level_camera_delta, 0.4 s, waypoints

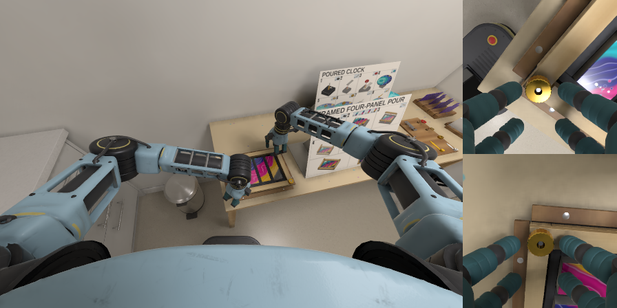R 200 605 414, 0 100 -1, 30 -1 -95, 32, tips 19 -24 131, 19 24 131, -19 24 131, -19 -24 131. L 23 604 192, 1 100 0, 63 0 78, 29, tips 18 23 131, 19 -23 131, -19 -22 131, -19 22 131. Base. Head 0 57. Camera 647, 0 84 54, 100 0 0

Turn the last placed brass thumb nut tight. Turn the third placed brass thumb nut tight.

R500499500500498500501t500499500i500500500m500500500r500499500 L502500518499380501501t500501500i500500500m500500500r500500500 B500501500 E501500
